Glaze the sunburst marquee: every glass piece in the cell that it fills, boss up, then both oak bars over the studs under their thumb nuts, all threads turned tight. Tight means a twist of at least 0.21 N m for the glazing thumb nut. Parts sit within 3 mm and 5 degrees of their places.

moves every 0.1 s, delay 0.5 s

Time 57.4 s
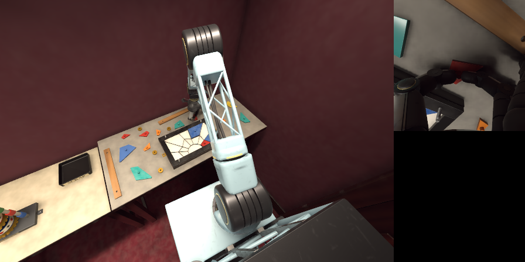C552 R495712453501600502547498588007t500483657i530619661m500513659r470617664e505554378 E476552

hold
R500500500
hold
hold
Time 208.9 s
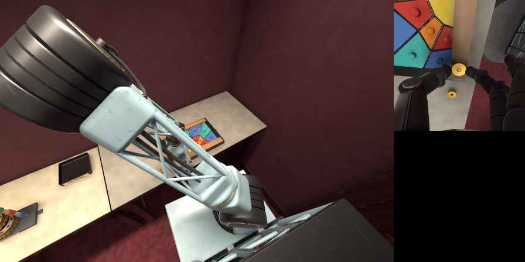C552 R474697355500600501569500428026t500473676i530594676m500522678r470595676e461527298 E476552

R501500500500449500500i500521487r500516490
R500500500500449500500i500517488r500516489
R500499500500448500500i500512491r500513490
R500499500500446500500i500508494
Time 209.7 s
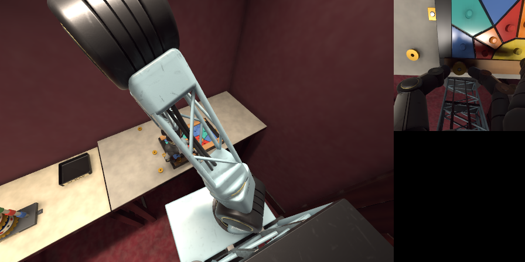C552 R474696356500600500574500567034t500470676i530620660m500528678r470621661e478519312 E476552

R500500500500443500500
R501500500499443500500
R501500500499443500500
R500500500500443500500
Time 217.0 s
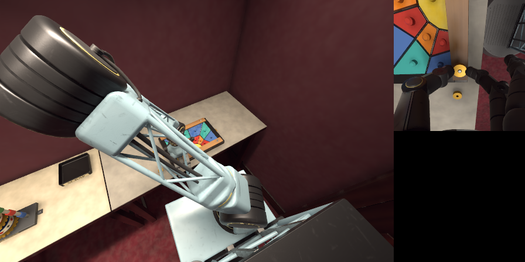C552 R474698356499600501544501410021t500478675i530594677m500522678r470598675e456531297 E476552

R501495500500454500500t500496500m500503500
R501498500500453500500t500495500i500513493m500504500r500511494
R500500500500453500500t500495500i500517491r500516490e517491514
R500500500500452500500i500517490r500520487
R500500499500451500500i500516489r500516488
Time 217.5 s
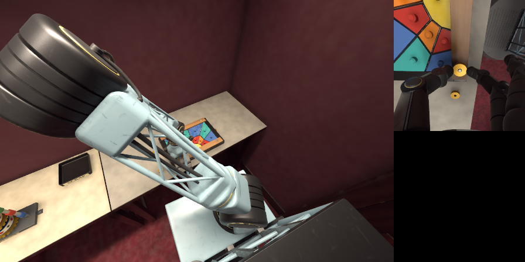C552 R474697356500600500561500421024t500476675i530594677m500524678r470598675e461528298 E476552

R500500500500451500500t500498500i500514489r500511491
R501500500500450500500i500511491r500506495
R500499500500449500500i500507494
R500499500500448500500
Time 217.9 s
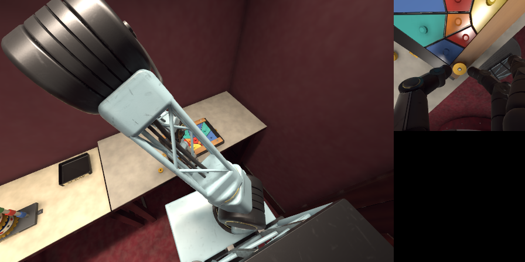C552 R474696356500600500598500481032t500472675i530607670m500527678r470609669e469523304 E476552

R500500500500446500500r500504496
R500500500500445500500r500502498
R501500500500445500500r500502498
R500500500500444500500r500504497
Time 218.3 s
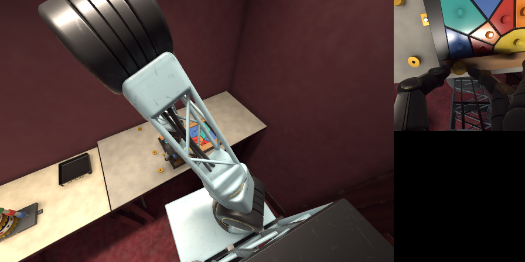C552 R474696356500600500584500554035t500470675i530622659m500528678r470620661e477520311 E476552

R500500500500444500500
R500500500500445500500r500502498
R501500500500445500500
R501500500500445500500
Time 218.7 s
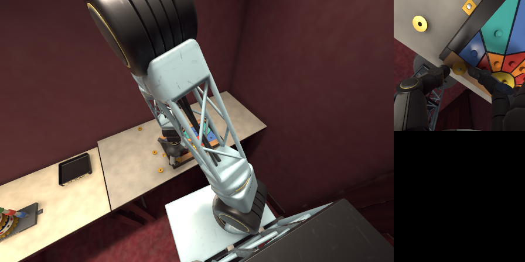C552 R473696356500600501516499599035t500469675i530624657m500528678r470622659e485518318 E476552

R500500500499444500500
R500499500499444500500
R501500501500445500500e512500509
R501500500500445500500i500501500
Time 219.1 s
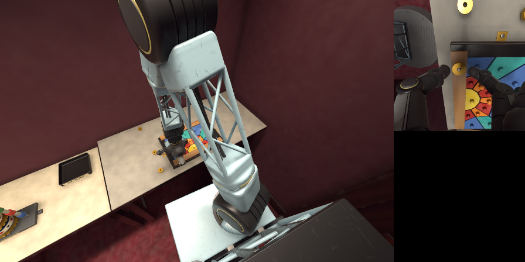C552 R473696356500600501436499577035t500469675i530624657m500528678r470625657e493517324 E476552

R500500499500444500500
R500500501500444500500
R500501501500445500500
R500502500500445500500
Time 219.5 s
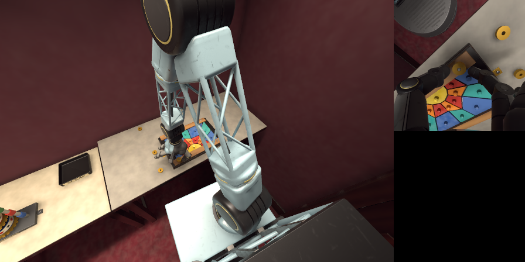C552 R473696356500600500400500501035t500469675i530624657m500528678r470625657e499517329 E476552

R500503500500445500500
R500504500500445500500
R500503500500444500500
R500503500500444500500
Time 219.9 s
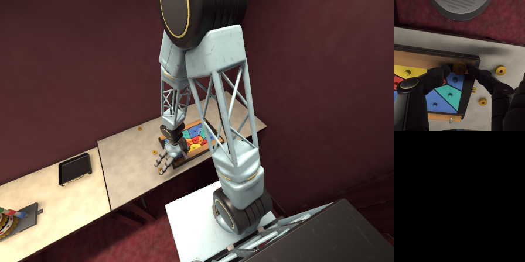C552 R473696356500600500434500425035t500469675i530625657m500528678r470625657e505517334 E476552

R500502500500460500500
R499501501500483500500
hold
hold
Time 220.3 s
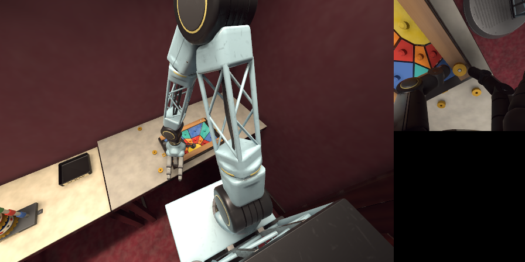C552 R473697356500600500513500401035t500469675i530625657m500528678r470625657e511520341 E476552

hold
R501500499500500500500t500503500m500497500
Rt500504500m500495500
R500499500
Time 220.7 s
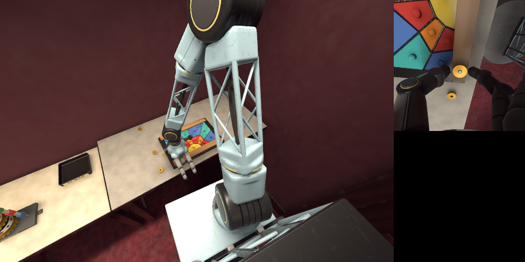C552 R473698356500600500558500418035t500469675i530625657m500528678r470625657e514521345 E476552

Rt500504500m500495500
Rt500504500m500500501
R500500500500504500500t500504501m500500499
R500500500500523500500t500504500m500500499
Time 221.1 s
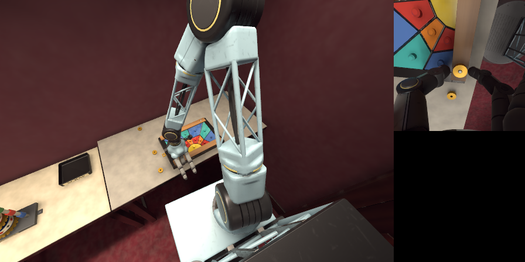C552 R473698356500600500558500418033t500470675i530625657m500527678r470625657e514521345 E476552

R501500500500543500500t500499500m500497499e483496487
R501500500500552500500t500508497i500498502m500484495r500497503
R501499499500554500500t500516493i500494505m500471489r500493506
R500499500500554500500t500524490i500492506m500464483r500493506
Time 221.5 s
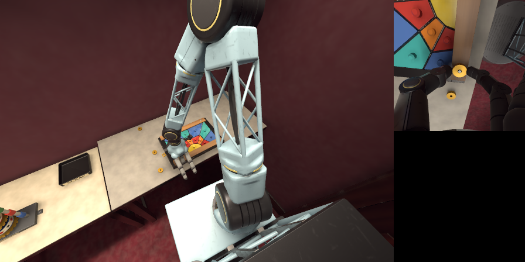C552 R473698356500600500557500418026t500475675i530625657m500524679r470625657e514521345 E476552

R500500500500553500500t500523490i500492506r500492506
R500499500500553500500i500492506m500466484r500492506
R500499500500553500500i500492505r500492506
R500499500500553500500i500492505r500492505
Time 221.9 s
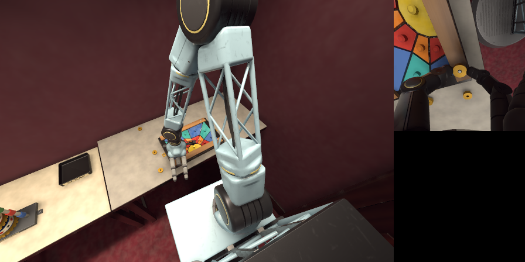C552 R473698356500600500496500400024t500476676i530624657m500523678r470624658e507519339 E476552

R500499500500553500500i500492505r500492505
R500499500500554500500i500492505r500492505
R500500500500554500500i500492505r500492505
R500500500500553500500i500492504r500492504e484500486
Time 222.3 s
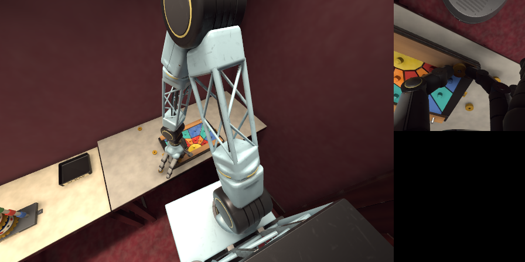C552 R473698356500600500424500435021t500477675i530614665m500522677r470614665e501518334 E476552

R500499501500553500500i500492504r500495502
R500499500501553500500
R500500500501553500500i500496502r500496501
R500500500500553500500
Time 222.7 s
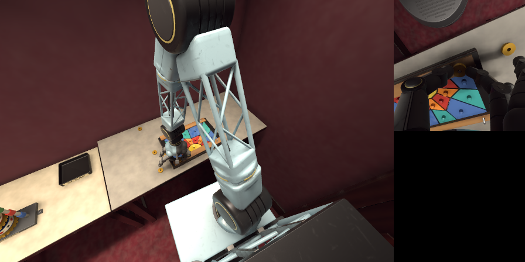C552 R473698356500600500401500512021t500477675i530605671m500522677r470605672e495518330 E476552

R501500501500553500500
R501500500500553500500
R501500500501553500500
R501500500501553500500
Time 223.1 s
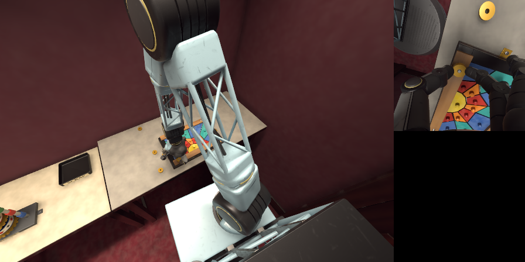C552 R473698356500600500441500580021t500477675i530597675m500521678r470598675e488518323 E476552

R500500500500553500500
R501500500500552500500
R501500500500551500500e478506482
R501500500500550500500
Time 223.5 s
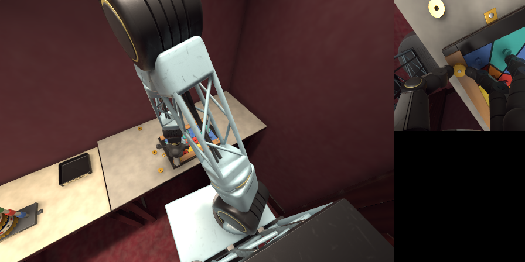C552 R474698356500600500518500598021t500477675i530595676m500521678r470595676e482520318 E476552

R500500500500549499500
R501500500500548499500
R500501500500547499500
R500501500500537500500
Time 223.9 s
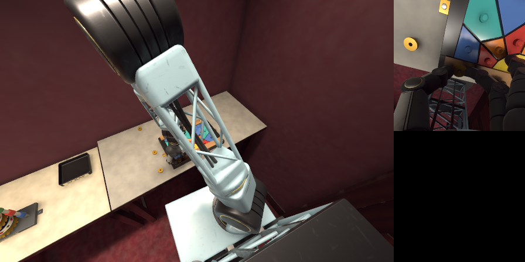C552 R474698356500600500584500555020t500477675i530595676m500521678r470595676e474522312 E476552

R498504500500518500500t500510496m500476489r500501500
Rt500511496i500501499m500475489r500502500
Rm500474488
Rt500512495m500473487
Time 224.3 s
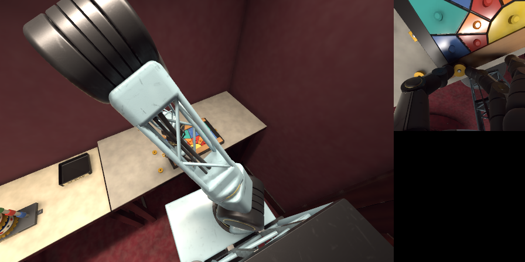C552 R474698356500600500599500483016t500480674i530595676m500519677r470595676e466525305 E476552

R499505501500508500500
R499505501500526500500t500513494i500499501m500472486r500498500e484510492
R498505501500537499500e479513488
R498504501500526499500e485510493
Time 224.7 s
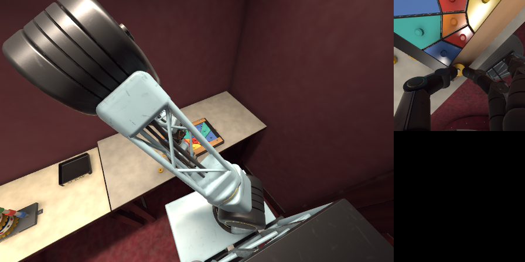C552 R474697356500600500591500458008t500485672i530595676m500516675r470597675e464526303 E476552

hold
hold
R499504501500500500500
R499504501500501500500
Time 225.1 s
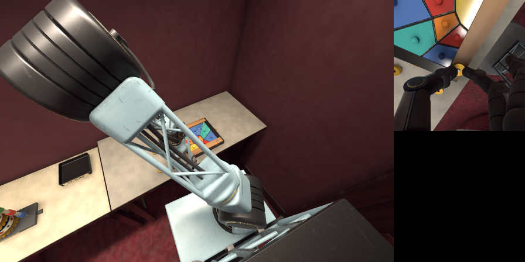C552 R474697356500600500573500431008t500485672i530596676m500516676r470595676e460528299 E476552

R499504501500508500500
R499504501500514500500
R499504502500511500500
hold
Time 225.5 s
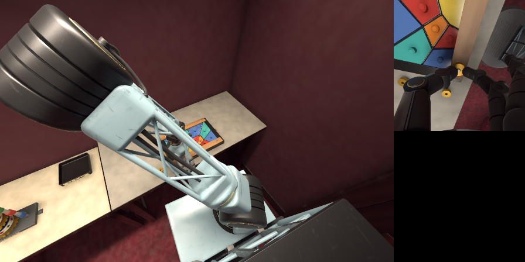C552 R474697356500600500567500425008t500485672i530595676m500516676r470595676e459529298 E476552

hold
R499505502500508500500
R499504502500515500500
R498504501500511500500
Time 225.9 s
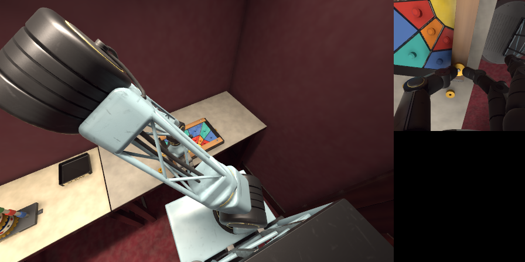C552 R474697356500600500556500417008t500485672i530595676m500516676r470595676e458529297 E476552

R498505501
hold
hold
R499505502500509500500
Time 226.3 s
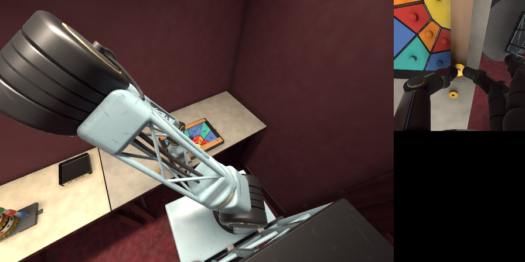C552 R474697356500600500546500411008t500485672i530595676m500516676r470595676e457530297 E476552

R499505502500515500500e490509497
R498505501500511500500e491508498
hold
hold
hold
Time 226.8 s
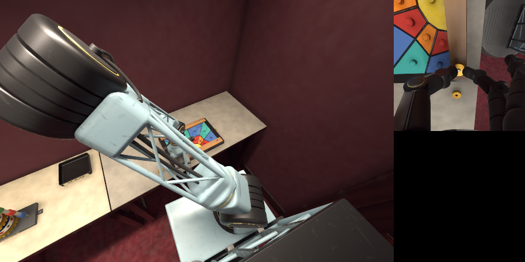C552 R474697356500600500542500409008t500485672i530595676m500516676r470595676e456531296 E476552

R498505501500508500500
R498505501500515500500
R498505501500511500500
hold
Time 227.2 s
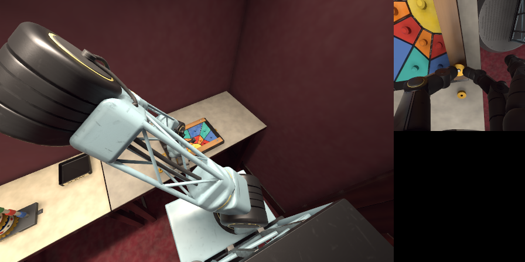C552 R474697356500600500530500405008t500485672i530595676m500517676r470595676e454532294 E476552

R497506502500501501500
hold
hold
R497503502t500513495
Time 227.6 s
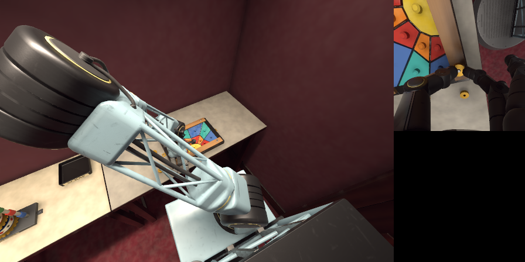C552 R474697356500600500518500402008t500485672i530595676m500516676r470595676e453533293 E476552

R497501502t500506497i500508496m500480491r500508497
R497499502t500494502i500517491m500498499r500519490
R497499501500497500500t500486503i500522487m500510502r500523486
R498499501501481500500t500484504i500519487m500513502r500519487
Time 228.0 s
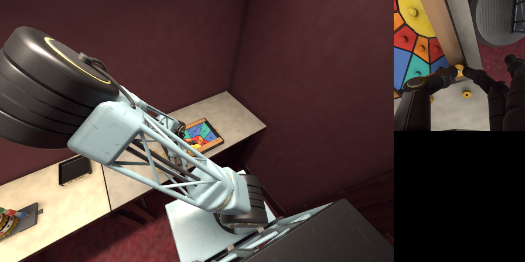C552 R474697356500600500516500401008t500485672i530595676m500516676r470595676e453533294 E476552

R500499501501464500500i500514489m500513503r500514489
R501500500500456500500t500494501i500510492m500507501r500509493e516489514
R500502500500454500500i500506495m500502500
R500504500500455500500m500499500
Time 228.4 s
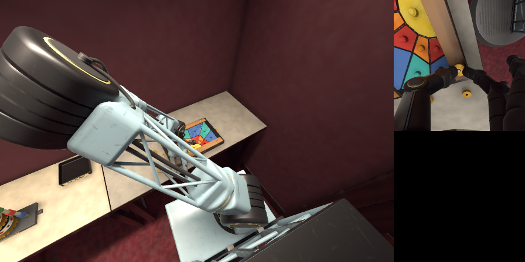C552 R474696356500600500517500401009t500484672i530606671m500517676r470606670e454532293 E476552

R501503500500455500500m500499500
R500503500500455500500
R500503499500454500500e515493515
R500502500500461500500
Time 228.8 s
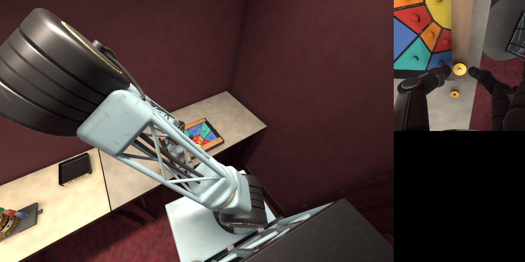C552 R474696356500600500565500424036t500470676i530624658m500529678r470624657e461528299 E476552

R500501500500479500500
R500500500
hold
hold
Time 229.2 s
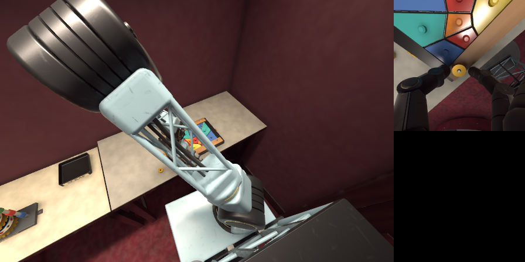C552 R474698356500600500599500483035t500470676i530625657m500528678r470625657e468524306 E476552

Rt500502500m500497500
Rt500504500m500495500
Rm500495500
Rt500504500m500495500
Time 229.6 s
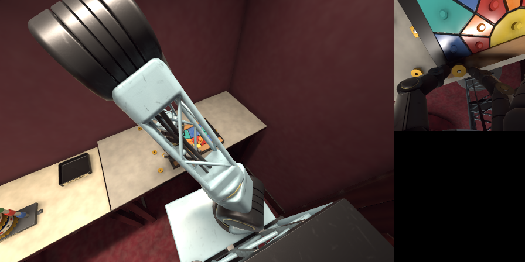C552 R474698356500600500599500511035t500470676i530625657m500528678r470625657e470523308 E476552

Rt500504500m500495500
R500500500500502500500t500504500m500498500
R500500500500515500500t500504499i500499501m500492497r500499501
R500500500500527500500t500512495i500494505m500479491r500496504
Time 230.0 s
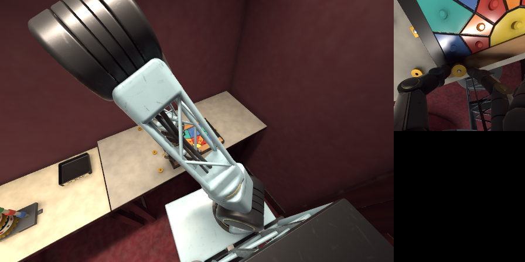C552 R474698356500600500599500510029t500473676i530625657m500524678r470625657e470523308 E476552

R500500500500521500500t500520491i500493506m500467484r500492507
Rt500522491i500493506m500466483r500491507
Ri500492506m500465483r500492507
Ri500492506r500492506
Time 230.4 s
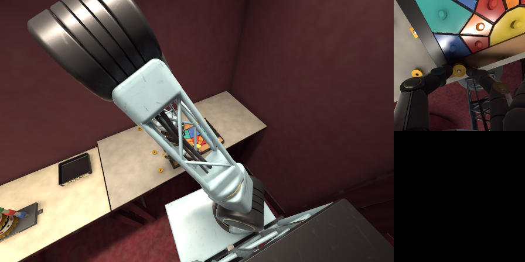C552 R474698356500600500600500501024t500475676i530625657m500522678r470625657e469524307 E476552

R500500500500503500500i500492506r500492505
R500501500500520500500i500492505r500492505
R499502500500536500500t500517494i500492505m500471487r500493504
R497504500500529500500t500510496m500476489r500493504
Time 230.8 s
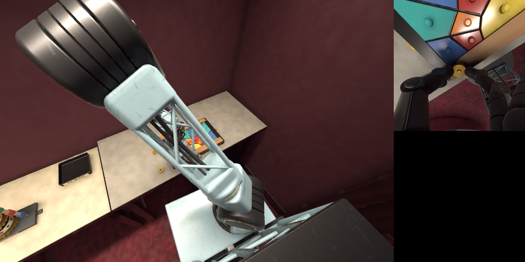C552 R474698356500600500598500483020t500477675i530617663m500520677r470616665e467525306 E476552

R497505500500513500500t500511495i500494504m500475488r500493504
Rt500511495i500495503m500473487r500494503
Rt500512495r500496502
Rt500513495m500472486r500496502
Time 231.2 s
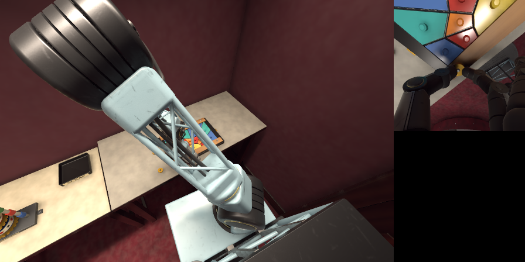C552 R474697356500600500590500457008t500484672i530607670m500515676r470607670e465525303 E476552

R497505500499507500500i500499500m500471486r500496502e490507499
R497505500499515500500i500498501e487508497
R497505500500513500500
R497506500t500513494i500497501r500498501
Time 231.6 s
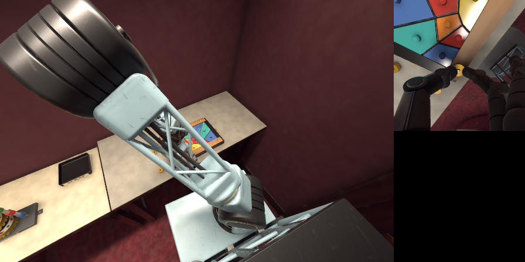C552 R474697356500600501585500447008t500484672i530601674m500516676r470600674e464526302 E476552

hold
hold
R497506500500509501500i500498501
R497506500500515501500
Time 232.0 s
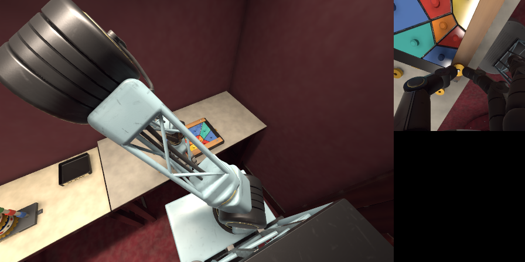C552 R474697356500600500577500436008t500484673i530599675m500515676r470596676e461527300 E476552

R497506500500511500500
hold
hold
R497503501m500473487
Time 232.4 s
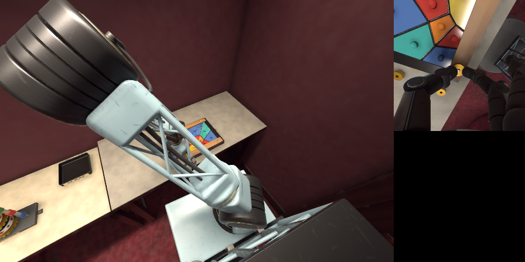C552 R474697356500600500574500432008t500484673i530596676m500515675r470595676e461528300 E476552

R497500501t500506497i500507496m500482492r500507496
R497499501t500494501i500517491m500499499r500520488
R497499500500498501500t500486503i500528482m500512502r500520488
R497498500500483501500t500484504m500514503r500516490
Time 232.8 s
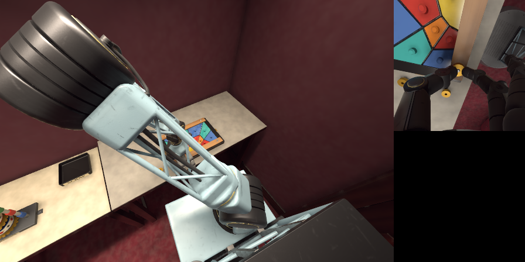C552 R474697356501600500567500426007t500485672i530595676m500515675r470595676e460528299 E476552

R499499501500467500500t500488503i500514489m500514503r500514489
R501499501500460500500m500507501r500510492e515491512
R501500500500459500500m500502500
R500500500500459500500
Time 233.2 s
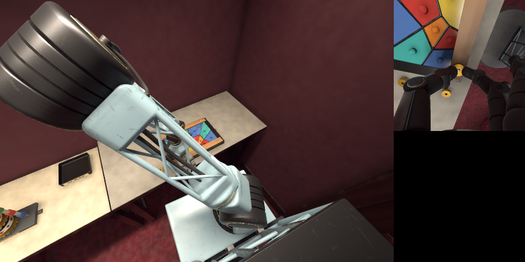C552 R474696356500600500568500426012t500481673i530611668m500516675r470610668e460528298 E476552

R500501500500462500500m500499500
R500502500500476501500
R500504499
R500505500
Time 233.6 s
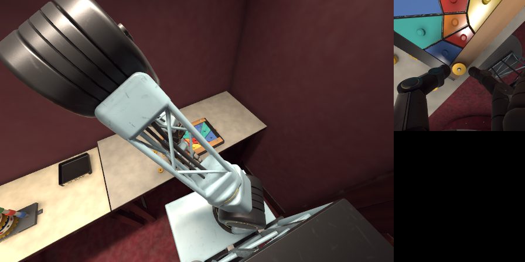C552 R474696356500600500596500473036t500470676i530624658m500529678r470623658e467524303 E476552

R500504500
R500502500
hold
hold
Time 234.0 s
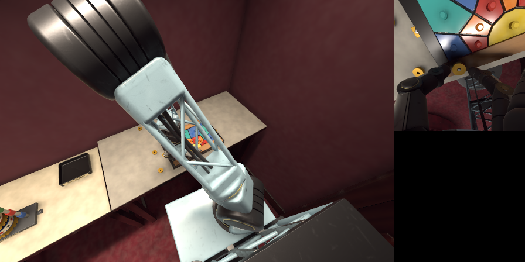C552 R474697356500600500599500511035t500470676i530624658m500528678r470624657e471522308 E476552

Rt500503500m500497500
Rt500505500m500495500
hold
Rt500505500m500495500
Rt500505500m500495500
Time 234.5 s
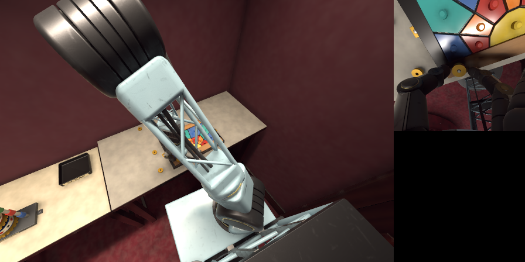C552 R474698356500600500600500510035t500470676i530624658m500528678r470624657e471523309 E476552

R500500500500502500500t500501500m500499500
R500500500500515500500t500508497i500499501m500487495r500497502
R500500500500527500500t500517493i500495504m500474488r500493506e486506488
R500500500500520500500t500523490i500491507m500465483r500493506
Ri500492507m500467485r500492506
